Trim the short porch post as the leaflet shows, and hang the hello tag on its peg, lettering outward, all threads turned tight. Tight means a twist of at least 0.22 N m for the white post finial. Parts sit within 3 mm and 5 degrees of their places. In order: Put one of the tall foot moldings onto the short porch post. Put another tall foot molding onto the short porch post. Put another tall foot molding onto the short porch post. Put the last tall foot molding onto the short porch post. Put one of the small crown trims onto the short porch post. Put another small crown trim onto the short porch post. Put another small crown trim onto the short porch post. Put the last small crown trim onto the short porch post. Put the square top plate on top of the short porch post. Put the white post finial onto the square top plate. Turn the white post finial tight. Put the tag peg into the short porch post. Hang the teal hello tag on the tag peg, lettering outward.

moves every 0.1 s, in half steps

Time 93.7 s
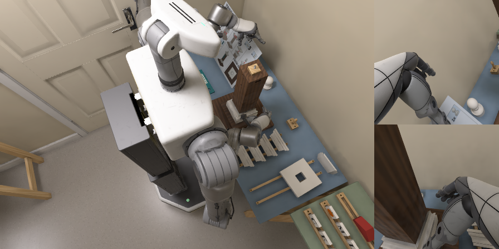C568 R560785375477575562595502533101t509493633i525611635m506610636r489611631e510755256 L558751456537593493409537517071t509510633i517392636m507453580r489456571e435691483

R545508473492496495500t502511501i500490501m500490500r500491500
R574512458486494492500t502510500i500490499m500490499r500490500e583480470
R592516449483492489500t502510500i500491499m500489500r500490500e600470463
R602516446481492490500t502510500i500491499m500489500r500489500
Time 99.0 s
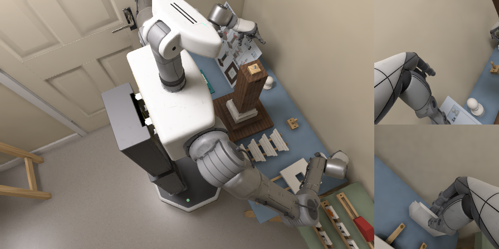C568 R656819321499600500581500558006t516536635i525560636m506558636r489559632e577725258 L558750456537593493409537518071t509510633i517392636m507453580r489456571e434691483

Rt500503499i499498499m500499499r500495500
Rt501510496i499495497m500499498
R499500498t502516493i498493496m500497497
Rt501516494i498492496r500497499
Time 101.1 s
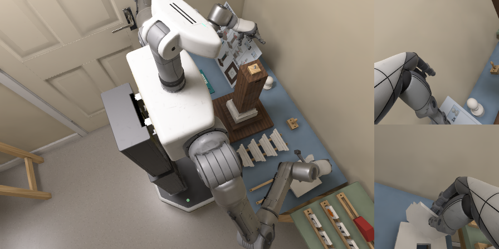C568 R627801312510598515599488510003t517539634i524559635m507557635r489555631e541739237 L558750456537593493409537517071t509510633i517392636m507453580r489456571e434691483

R397502487499554496500t500515495e383562536
R394504490496554500500t500515495
R396506496494554502500t500515495
R398510501494554507500t500515495
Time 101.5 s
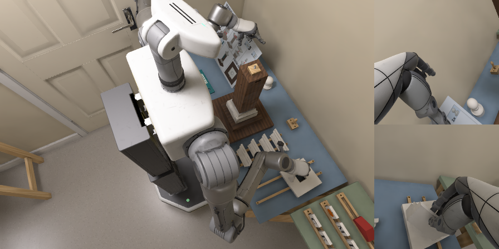C568 R609801310515598509596487476003t517539634i524559636m507557635r489555631e517751246 L558750456537593493409537518071t509510633i517392636m507453580r489456571e435691483

R400514507493554511500t500515495e422536584
R404518512492552514500t499515495e436530587
R414522515493548515500t499515495e449524587
R425530517493542515500t499515495e472516568
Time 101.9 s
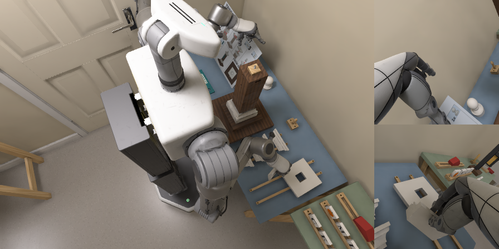C568 R589805311509600501582493443003t517539634i524559636m507557635r489555631e502757262 L558751456537593493409537517071t509510633i517392636m507453580r489456571e435691483

R449538512496528512500t499515495e502506533
R472544506499516509500t499515495e518502508
R487542500t499515495e515502501
R496532500499502503500t499515495e510502503
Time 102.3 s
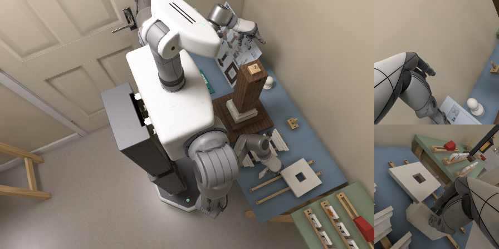C568 R581814313503600498573497431003t517539634i524559636m507557635r489555631e503758266 L558751456537593493409537518071t509510633i517392636m507453580r489456571e435691483

R497516499t499515495
Rt499515495
Rt499515495
Rt499515495
Rt499515495
Rt499515495r500497499
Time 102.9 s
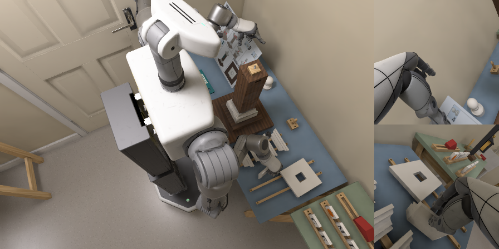C568 R581816313502600498573497431003t517539634i524559636m507557635r489555631e504758266 L558751456537593493409537517071t509510633i517392636m507453580r489456571e435691483

Rt499515495
R502498499t498515495
Rt498515495
Rt498515495
Rt498515495m499497499
Rt498515495
Rt498515495
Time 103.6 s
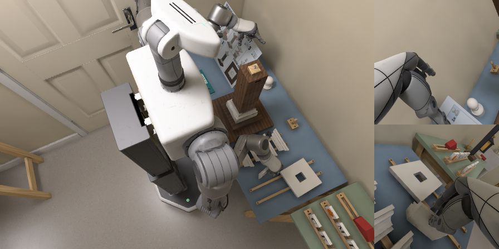C568 R581816313502600498573497431003t517539634i524559636m506557635r489554631e504758266 L558751456537593493409537517071t509510633i517392636m507453580r489456571e435691483

R499498496497500499500t498515495
R497498497496498495500t498515495
R497500499493498494500t498515495
R497502499494498496500t498515495
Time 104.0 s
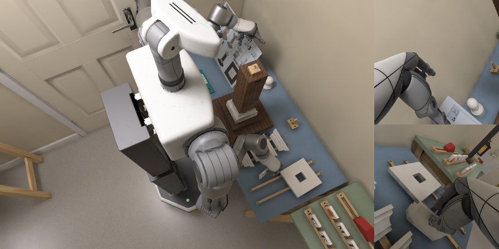C568 R581816313505600495573493432003t517539634i524559636m506557635r489554631e504758266 L558751456537593493409537517071t509510633i517392636m507453580r489456571e435691483

R497502499497498497500t498515495
R497506499497498497500t497515495
R499508498t497514495
R499508498t497515495
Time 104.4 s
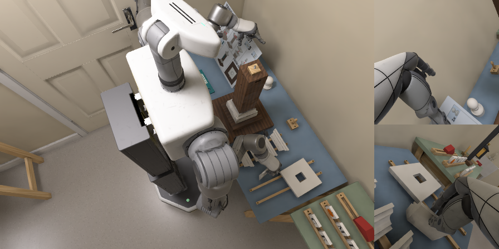C568 R581817313507599492574489433003t517539634i524559636m506557635r489554631e504758266 L558751456537593493409537517071t509510633i517392636m507453580r489456571e435691483

R499510496t497515495
R499510498t497515495
R499506498t497514495
R499502498t497514495
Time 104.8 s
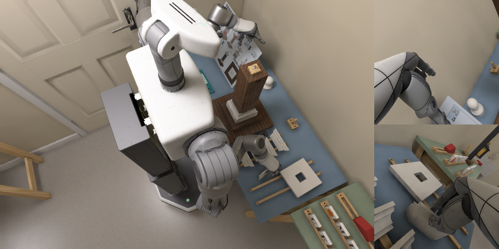C568 R581819313507599492574489433003t517539634i524559636m506557635r489554631e504758267 L558751456537593493409537517071t509510633i517392636m507453580r489456571e435691483

Rt497515495m500498499
Rt497514495
Rt496514495
Rt496514495
Rt498507497i500495498m500499499r500498499
Rt500501500i500500501m500500501r500499500
Rt500499500i500501500m500501500r500501500
Rm500501500
Ri500501499m500501499r500502500
Rt500499500i500501500m500502500r500502500
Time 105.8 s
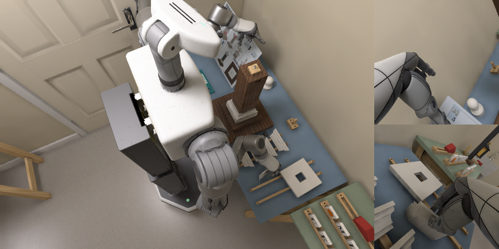C568 R581819313507599492574489433007t516537634i525561636m506559635r489556632e504758267 L558751456537593493409537517071t509510633i517392636m507453580r489456571e435691483

Rt499495500i499505500m500505500r500505500
Rt498491500i500510500m500511500r500511500
Rt498490500i500511500m500513500r500517500
Rt499494500r500513500
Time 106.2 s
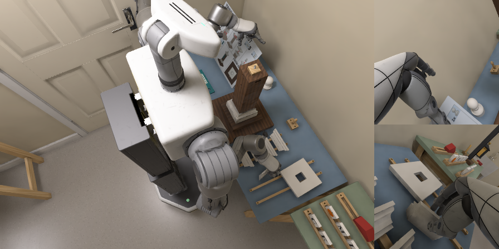C568 R581819313507599492574489433025t515529634i524570636m506569635r488567632e504758267 L558751456537593493409537517071t509510633i517392636m507453580r489456571e435691483

R499500498t500499500
hold
R499494498
R499486498
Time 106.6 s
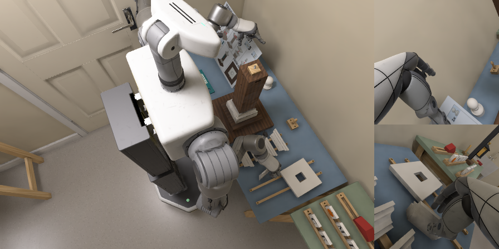C568 R581819313507599492574489433030t515527634i524573636m506574635r488574631e504758267 L558751456537593493409537517071t509510633i517392636m507453580r489456571e435691483

R499472498
R499454498
R499448498e503498497
R499454498e506498498
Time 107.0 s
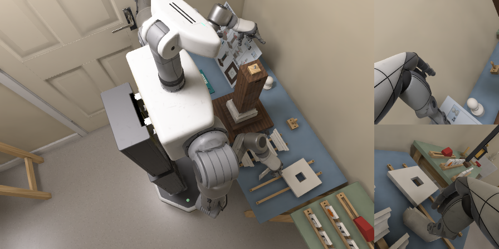C568 R581810313507599492574490433030t515527634i524573636m506574635r488574631e503758266 L558751456537593493409537517071t509510633i517392636m507453580r489456571e435691483

R499470498e504500500
R499486498
hold
hold
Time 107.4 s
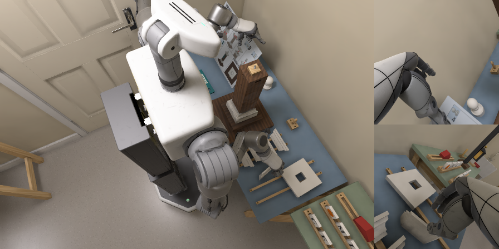C568 R581807313507599492574489433030t515527634i524573636m506574635r488574631e504758266 L558751456537593493409537517071t509510633i517392636m507453580r489456571e435691483

hold
Rt500499500i500502500m500499500
Rt498491502i499512502m500492496r500495497
Rt496478502i496525502m499477476r500480484
Rt495469500i495531499m500476458r500469461
Rt496472497i495524497m499485456r500477451
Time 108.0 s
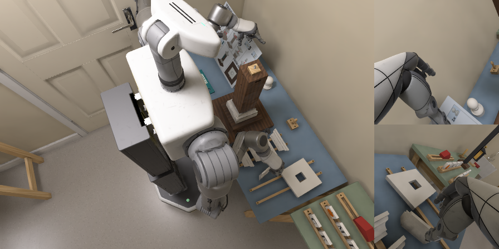C568 R581807313507599492574489433046t512512636i523592638m507555619r488559620e504758266 L558751456537593493409537517071t509510633i517392636m507453580r489456571e435691483

Ri496515497m500496475r501492461
Ri497506498m501498490r501500484
Rm501500495r501500494
Rr500500497
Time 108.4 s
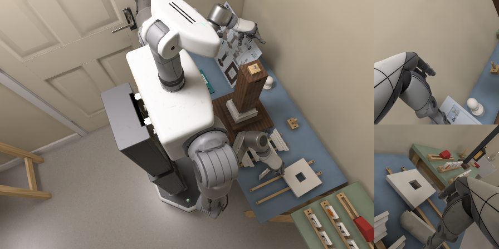C568 R581807313507599492574489433073t509490633i517612635m506546583r489543575e504758266 L558751456537593493409537517071t509510633i517392636m507453580r489456571e435691483

R499500498504496500500r500501497
R499500496509486501500
R500498494516474503500
R498498490522464502500
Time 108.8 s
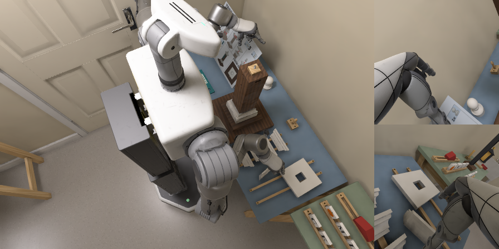C568 R581807313506600499580494440073t509490633i517612635m507547580r489544572e503756260 L558751456537593493409537517071t509510633i517392636m507453580r489456571e435691483

R498498490529456502500e500466402
R499498492531454503500e510458394
R501498491531454503500
R501498491529454504500
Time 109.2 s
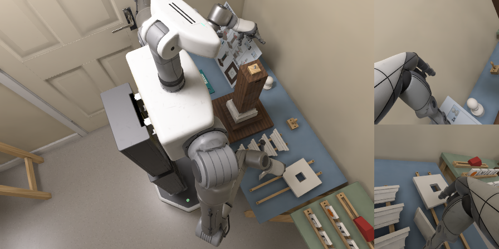C568 R581807313501598520595506469073t509490633i517612634m507547580r489544572e504748240 L558750456537593493409537518071t509510633i517392636m507453580r489456571e435691483

R501498491530452502500
R501498491531452503500
R501498491531454503500e556434420
R502498493531454503500
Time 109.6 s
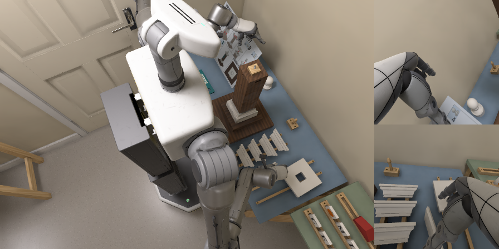C568 R581806313488592538599511505073t509490633i517612634m507547580r489544572e512736222 L558750456537593493409537518071t509510633i517392636m507453580r489456571e435691483

R502500493531454503500
R504498492529454504500
R504500492529456504500
R504500494527458505500
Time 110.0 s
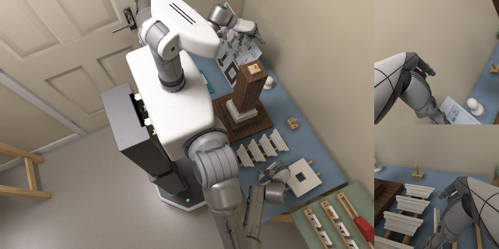C568 R580806313471582550591508540073t509490633i517612634m507547580r489544572e530722213 L558750456537593493409537518071t509510633i517392636m507453580r489456571e435691483

R504498494523464504500
R506496493518472502500
R504498492511482502500
R500498496
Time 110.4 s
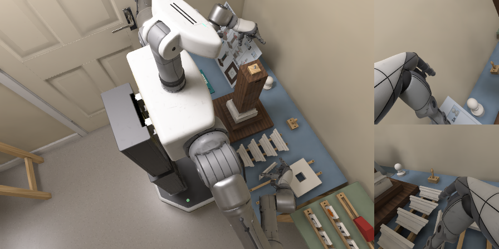C568 R581806312459575553581503559073t509490633i517612634m507547580r489544572e547713213 L559751456537593493409537518071t509510633i517392636m507453580r489456571e435691483

hold
R497498499500498500500
hold
hold
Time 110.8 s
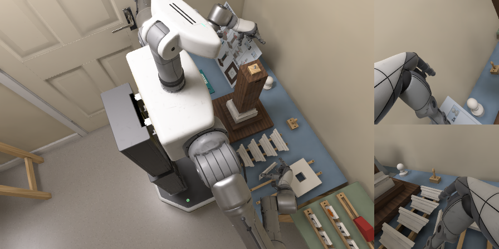C568 R581806312458574552580503560073t509490633i517612634m507547580r489544572e549712213 L558750456537593493409537518071t509510633i517392636m507453580r489456571e435691483

R498508501
R498518501
R499530503501498497500
R499540503
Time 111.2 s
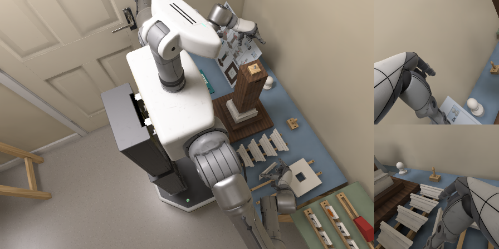C568 R581809312458574552580503560073t509490633i517612634m507547580r489544572e549714215 L558750456537593493409537518071t509510633i517392636m507453580r489456571e435691483

R498540501
R498534501
R499524498
R499514498
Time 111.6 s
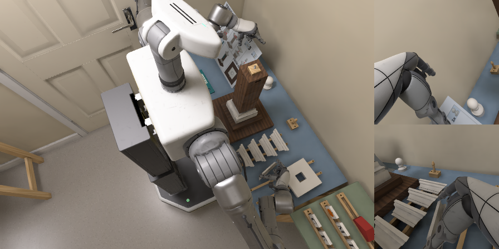C568 R581817312458574552580502561074t509489633i517612634m507547580r489544572e549719219 L558750456537593493409537518071t509510633i517392636m507453580r489456571e435691483

R499506498
hold
hold
hold
Rt501506501i500496501
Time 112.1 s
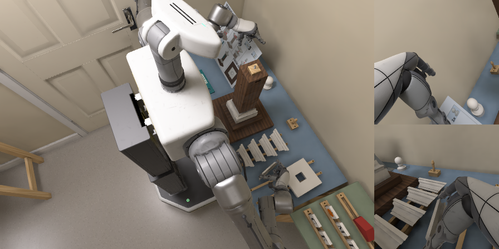C568 R581818312458574552580502561073t509489633i517611635m507547580r489544572e549720219 L558750456537593493409537518071t509510633i517392636m507453580r489456571e435691483

Rt501508501i499495501
Rt500504501i499497501
Rt500506502i500497501m500500498r500500498
Rt500507502m500500497r500500497
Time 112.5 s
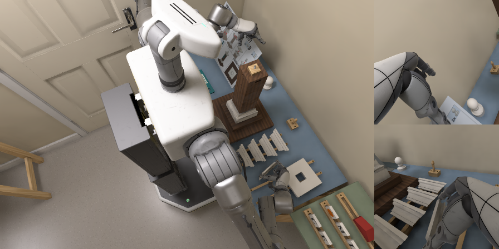C568 R581818312458574552580502561071t509491633i516608635m507547580r489544571e549720219 L558750456537593493409537518071t509510633i517392636m507453580r489456571e435691483

Rt500507502i500498501m500500496r500500497
Rt500506502m500500497r500500497
hold
Rt500506502m500500498r500501498
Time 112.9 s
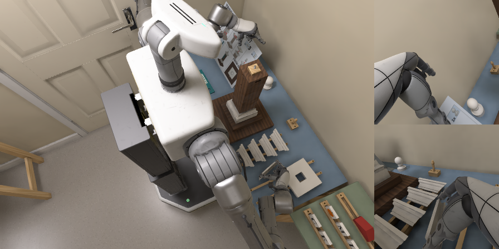C568 R581818312458574552580502561070t509491633i517609635m507547576r489544567e549720219 L558750456537593493409537518071t509510633i517392636m507453580r489456571e435691483

R498494501t500511502i500494501m500500498r500501498
R498486501t500516503i500489503m500500497r500501497
R499470498t500516503m500500497
R500452500t499508501i500495501m500500497r500501497
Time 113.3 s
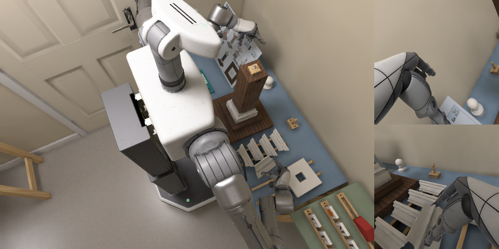C568 R581814312458575552580502560049t511507637i517598638m507547572r489545564e549718218 L558750456537593493409537518071t509510633i517392636m507453580r489456571e435691483

R501438508504494500500t499502499m500500497r500501497
R504442516509490501500t498487497i499508498m500500509r500498508
R503466514506492500500i499510497
Rt499495499i500506499m500501507r500499507
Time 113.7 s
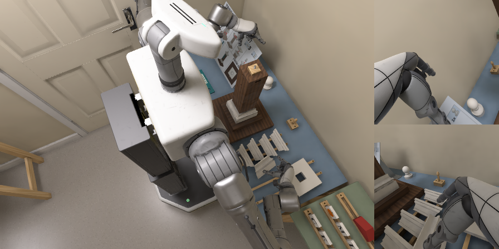C568 R582805315456573553577500564059t510498635i516600637m507546578r489543569e553711216 L558751456537593493409537518071t509510633i517392636m507453580r489456571e435691483

Rt499507501i500497501m500501498r500501498
R497498499t500512501i501493501m500500496r500500497
Rt499509501i500493501r500500497
Rt499489498i500511497m500500503r500499503
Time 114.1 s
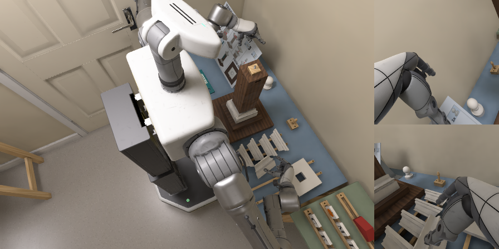C568 R581804315456573553577500564048t511507636i517595638m507547576r489544567e553711216 L558750456537593493409537518071t509510633i517392636m507453580r489456571e435691483

R496500501494502496500t498483497i500517496m500500504r500500504
R491500505488502491500
R485502512482504485500
R480502516475506479500
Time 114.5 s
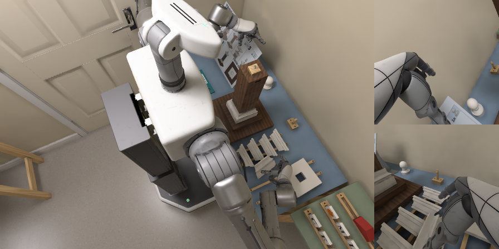C568 R580805317463581546578501563073t509490633i517612634m507547580r489544571e549714214 L558750456537593493409537518071t509510633i517392636m507453580r489456571e435691483

R476504517472506476500
R478506516470506475500
R478510516470508475500
R479512518470508475500
